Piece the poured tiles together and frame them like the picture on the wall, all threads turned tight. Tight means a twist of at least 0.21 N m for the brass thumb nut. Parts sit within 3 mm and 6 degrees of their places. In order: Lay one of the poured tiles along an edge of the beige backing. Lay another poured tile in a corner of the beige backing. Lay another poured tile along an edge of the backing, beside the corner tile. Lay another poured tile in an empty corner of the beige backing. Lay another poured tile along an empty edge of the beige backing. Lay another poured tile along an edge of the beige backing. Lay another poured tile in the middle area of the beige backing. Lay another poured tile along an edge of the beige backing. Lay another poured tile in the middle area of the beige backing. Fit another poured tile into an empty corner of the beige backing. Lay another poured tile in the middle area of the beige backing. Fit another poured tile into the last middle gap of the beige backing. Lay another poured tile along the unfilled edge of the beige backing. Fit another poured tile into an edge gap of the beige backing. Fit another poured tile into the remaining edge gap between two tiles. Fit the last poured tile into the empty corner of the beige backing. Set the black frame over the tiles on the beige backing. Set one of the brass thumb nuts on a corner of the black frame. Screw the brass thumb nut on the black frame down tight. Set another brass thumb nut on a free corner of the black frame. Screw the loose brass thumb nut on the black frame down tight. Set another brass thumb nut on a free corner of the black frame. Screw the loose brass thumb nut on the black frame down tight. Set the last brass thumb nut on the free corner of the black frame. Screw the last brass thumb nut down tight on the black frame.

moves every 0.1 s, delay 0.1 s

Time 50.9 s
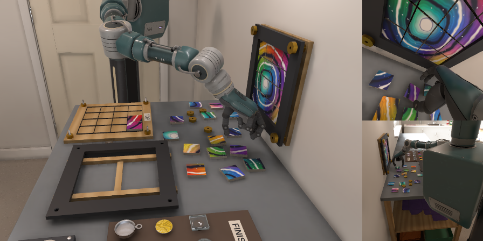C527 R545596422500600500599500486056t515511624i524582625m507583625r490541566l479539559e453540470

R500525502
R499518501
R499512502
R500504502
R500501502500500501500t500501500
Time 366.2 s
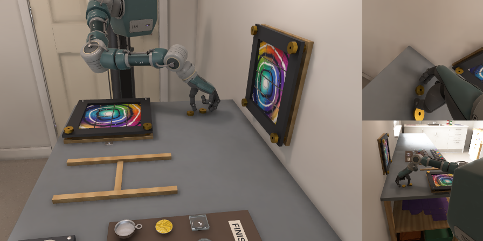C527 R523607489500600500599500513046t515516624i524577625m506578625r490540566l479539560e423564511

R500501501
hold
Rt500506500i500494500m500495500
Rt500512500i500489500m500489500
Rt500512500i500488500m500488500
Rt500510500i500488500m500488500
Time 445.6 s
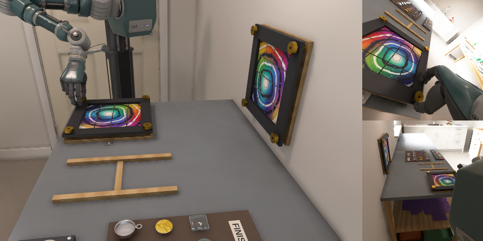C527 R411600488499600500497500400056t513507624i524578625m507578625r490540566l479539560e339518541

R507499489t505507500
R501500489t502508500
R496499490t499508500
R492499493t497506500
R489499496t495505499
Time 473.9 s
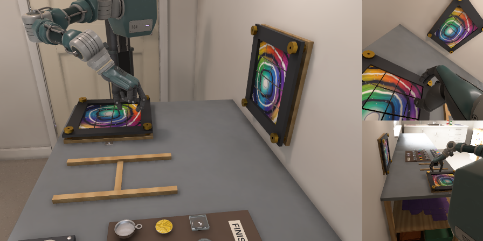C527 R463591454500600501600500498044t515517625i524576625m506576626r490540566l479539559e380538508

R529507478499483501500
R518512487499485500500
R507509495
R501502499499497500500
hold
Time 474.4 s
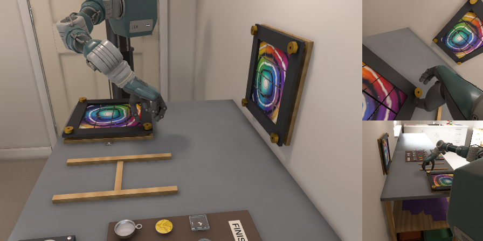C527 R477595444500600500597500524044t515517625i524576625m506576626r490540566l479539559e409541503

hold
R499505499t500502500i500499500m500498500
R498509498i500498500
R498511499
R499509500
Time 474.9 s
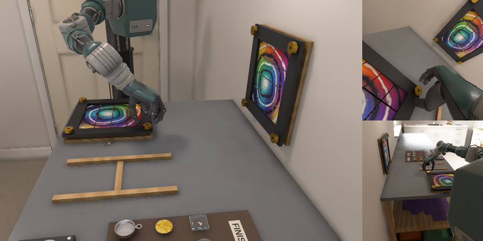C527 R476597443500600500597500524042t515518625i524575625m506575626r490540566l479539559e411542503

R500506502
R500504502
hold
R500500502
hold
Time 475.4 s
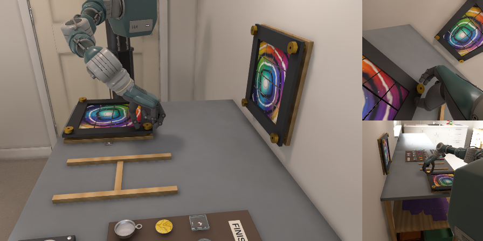C527 R476600442500600500597500524040t515519625i524574625m506574626r490540566l479539559e412543503

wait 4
R499498503
hold
R499499503
hold
hold
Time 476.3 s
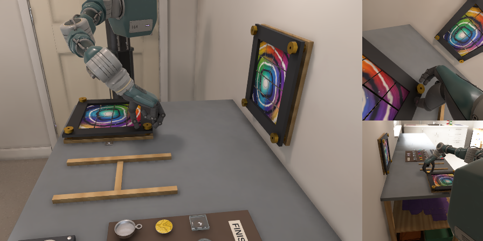C527 R476600442500600500597500524040t515519625i524574625m506574626r490540566l479539559e412543503

hold
Rt500502500i500499500m500499500
R501500502t501508499i500496500m500496499r500500499l500500499
Rt500503500i500498500m500497500r500501500l500499500
Rt500505500i500495500m500495500r500500501
Rt500504500i500495500m500496500r500500501l500500501
Rt500505500i500495500m500495500
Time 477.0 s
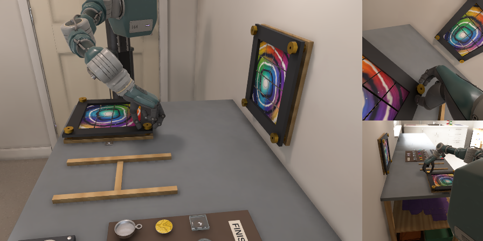C527 R476600442500600500597500524030t515525625i524570626m506570625r490540566l479539559e412543503

Rt500505500i500494500m500495500
Rt500505500i500499500m500495500
Rt500501500i500498500m500499500
Rt501513496i499493498m500494498r500500498l500500498
Rt502525491i498486496m500489495r500500497
Rt503531487i497483494m499484493l501500497
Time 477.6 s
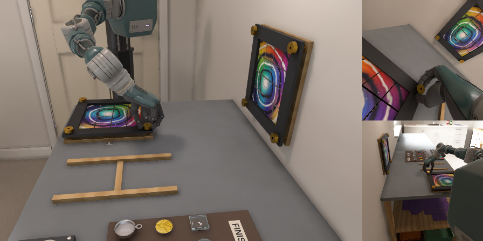C527 R476600442500600500597500524022t515529625i524566626m506566626r490540566l479539559e412543503

Rr500500497
Rt503530487i497482494m500484493r500500497l501501497
Rr500500497
Rr500500497l500500498
Rt502530487r500500497l500500498
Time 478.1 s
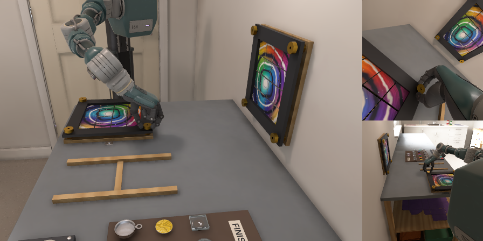C527 R476600442500600500597500524019t516531624i524565626m507565625r490540561l479540555e412543503

hold
Rr500501497l500501498
R499499503500503500500
R499499503500507500500
R499499503500511500500r499501499l500501499
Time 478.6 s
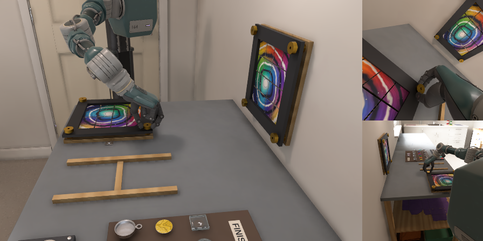C527 R476600442500600500598500522019t515531624i524565626m507565625r490541557l479541552e411543503

R499498502500512500500e485499501
R500498502500513500500
R500498502500513500500t505530487r500502499
R500498502500513500500
R500498501500513500500t508531487
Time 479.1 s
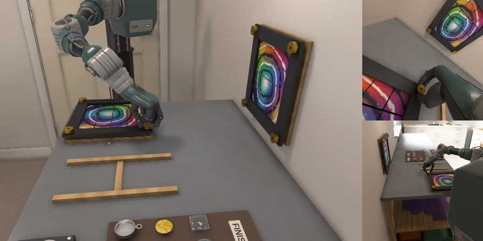C527 R476600443500600500600500501018t511531624i524564625m507566625r490542556l478542551e402543503

R499498501499513500500
R499498501499513500500
R499498501500513500500t512531487m498482492
R499498500500513500500
R499498500499511500500t515531487i497485495
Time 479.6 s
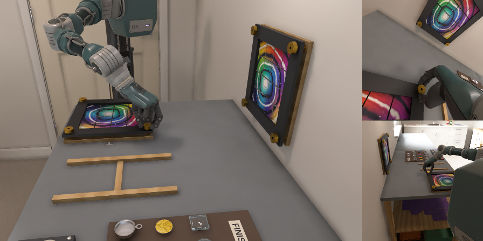C527 R476600443500600501598501480018t509532623i524563625m507566625r490543556l478542551e396543504

R499498500499509500500
R499498500500506500500
R499498500500505500500t516531486i497485494
R499498500500505500500e499497500
R500499502500499500500t517531486e502500500
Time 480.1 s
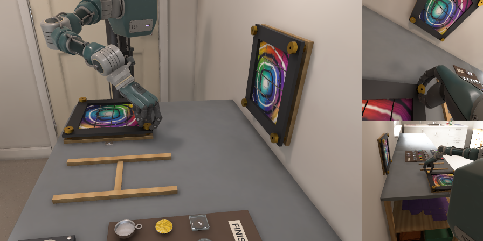C527 R476601443500600500595500469018t509532623i525562625m507566625r490543556l478542551e393542505

Re504503500
Rt518531486m498481491
hold
hold
Rt512523492i497489497m499486495
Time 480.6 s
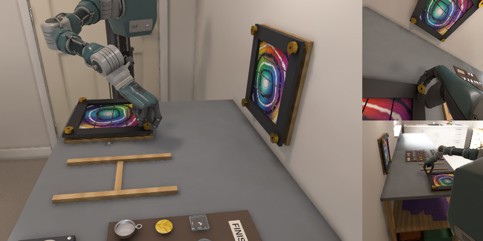C527 R476601443500600501596500471018t512531624i526563625m506566625r490543556l478542551e394542505

Rt503507498i499497499m500496499
Rt499500500i500501500m501501500
Rt500499500i500501500m501501500
Rt501498500i500502500m500501500
Rt501498500i500502500m500502500
Rt502493500i500506500m500506500r500499502l500499501
Rt503493500i499507500m500506499r500498504
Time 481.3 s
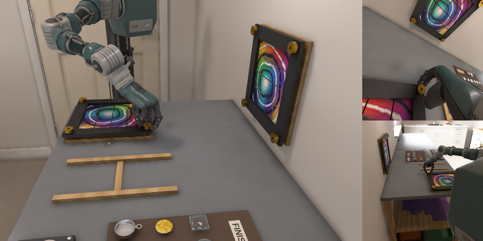C527 R476600443500600501596500471024t511528624i526566625m507569626r490543556l478542551e394542505

Rt503495500i498505500m500503499r500497505l501498505
Rm500499500r500499506l500500504
Ri499500500m500497500l500499503
Rm500498500r500500504l500500502
Rr500500502
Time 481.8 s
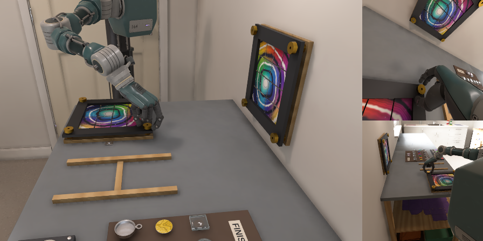C527 R476601443500600501596500471035t514522624i524572625m507573625r490541563l478540556e394542505

Rr500500502l501500502
hold
Rl500500502
R500491501
R500478502t501499500i500501500m500501500
R499461504t501494500i500506500m500507500l501499501
R498449508t500488500i500512500m500512500
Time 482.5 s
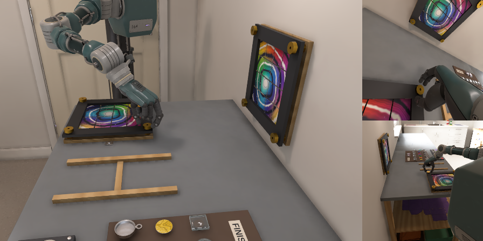C527 R476597443500600501596500471035t515522624i524572625m507572625r490541566l478540559e393541504

R495444515t500484500i500516500m500516500
R491446524t500482500i500517500m500517500e477479505
R486454534t500483500i500516500m500517500
R483463541500500500500t500487500i499509500m500512500
R483475542i500507500
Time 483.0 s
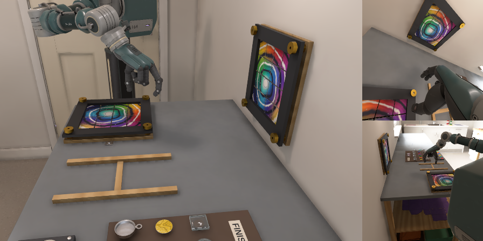C527 R472572451500600500596500470079t515500624i524594626m507594625r490541566l479539560e383532506

R485486538500500500500
R491494526
R496499513
hold
hold
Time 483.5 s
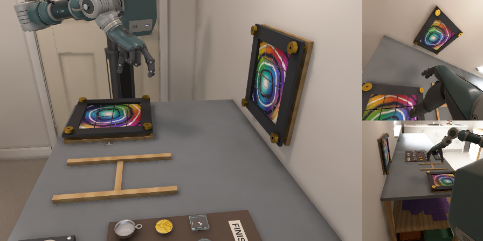C527 R466565466500600499595500470093t515492624i524601626m507601625r490541566l479539560e371529511

hold
hold
hold
hold
hold
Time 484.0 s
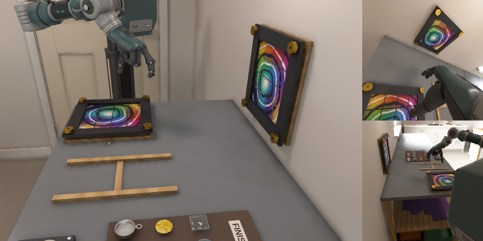C527 R466566466500600500595500470093t515493624i524601626m507601625r490541566l479539560e371529511

hold
hold
hold
hold
hold
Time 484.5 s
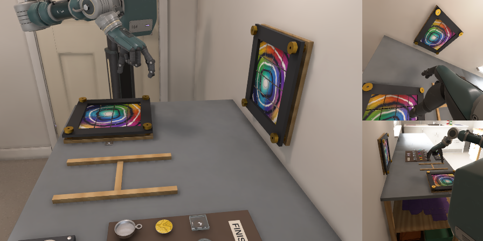C527 R466566466500600500595500470093t515493624i524601626m507601625r490541566l479539560e371529511

done
